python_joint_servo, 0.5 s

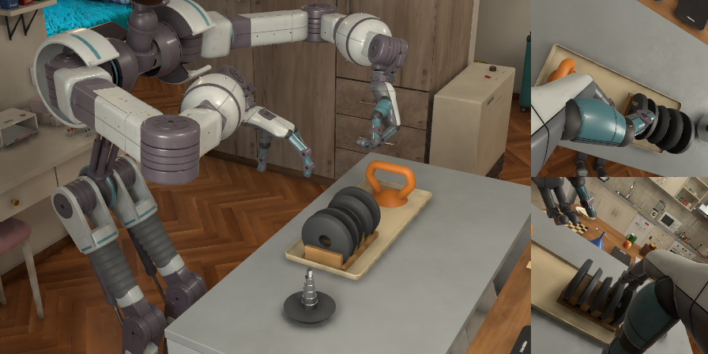R joints 112 26 -96 142 -139 106 -70, 499 48 207, 18 1 -98, 98 1 18, 119, tips 21 -14 152, 34 129 154, 9 130 155. L joints 102 68 -77 110 106 -73 95, 629 225 237, -31 -81 -50, -49 -31 81, 0, tips 77 -58 141, 29 -60 150, 7 -61 148. Torso joints 479. Base. Camera 1369 -1359 1004, -49 75 -45, 84 54 -3
right.servo_j([1.953, 0.448, -1.670, 2.472, -2.433, 1.857, -1.214])
right.gripper.move(0.119)
right.move_thumb(0.021, -0.014, 0.152)
right.move_index(0.034, 0.129, 0.154)
right.move_middle(0.009, 0.130, 0.155)
left.servo_j([1.777, 1.190, -1.348, 1.922, 1.845, -1.281, 1.651])
left.gripper.move(0.000)
left.move_thumb(0.077, -0.058, 0.141)
left.move_index(0.029, -0.060, 0.150)
left.move_middle(0.007, -0.061, 0.148)
torso.move(0.479)
base.move(0.000, 0.000, 0.000)

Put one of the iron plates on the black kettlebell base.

right.servo_j([2.110, 0.228, -1.909, 2.404, -2.398, 1.765, -0.936])
right.move_index(0.033, 0.130, 0.154)
left.servo_j([1.695, 1.235, -1.343, 1.866, 2.068, -1.193, 1.756])
left.gripper.move(0.001)
left.move_thumb(0.083, -0.059, 0.138)
